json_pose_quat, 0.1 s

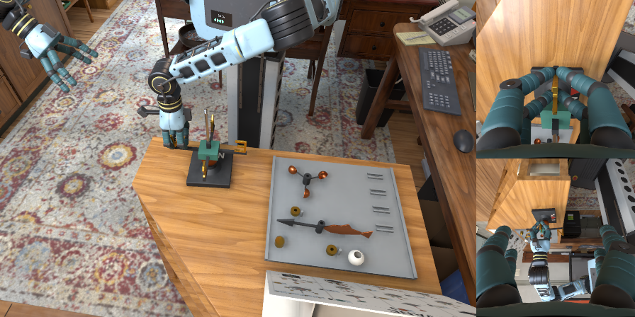R 428 -334 1068, -14 63 -76, -98 -21 0, 112, tips 19 -66 131, 19 66 131, -19 66 131, -19 -66 131. L 441 -58 896, 2 4 -100, -96 -27 -3, 1, tips 19 8 130, 19 -9 130, -19 -7 130, -19 8 130. Base. Camera 1004 319 1584, -62 -22 -75, -34 94 1
{"right": {"position": [0.428, -0.334, 1.068], "rotation": [0.216, -0.731, 0.590, 0.267], "gripper": 0.112, "thumb": [0.019, -0.066, 0.131], "index": [0.019, 0.066, 0.131], "middle": [-0.019, 0.066, 0.131], "ring": [-0.019, -0.066, 0.131]}, "left": {"position": [0.441, -0.058, 0.896], "rotation": [0.022, -0.796, 0.604, 0.001], "gripper": 0.001, "thumb": [0.019, 0.008, 0.130], "index": [0.019, -0.009, 0.130], "middle": [-0.019, -0.007, 0.130], "ring": [-0.019, 0.008, 0.130]}, "base": [0.000, 0.000, 0.000]}

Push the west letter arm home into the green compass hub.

{"right": {"position": [0.428, -0.333, 1.068]}, "left": {"position": [0.441, -0.059, 0.896], "rotation": [0.023, -0.796, 0.604, 0.003], "gripper": 0.015, "thumb": [0.018, 0.018, 0.130], "index": [0.019, -0.018, 0.130], "middle": [-0.019, -0.018, 0.130], "ring": [-0.019, 0.018, 0.130]}}
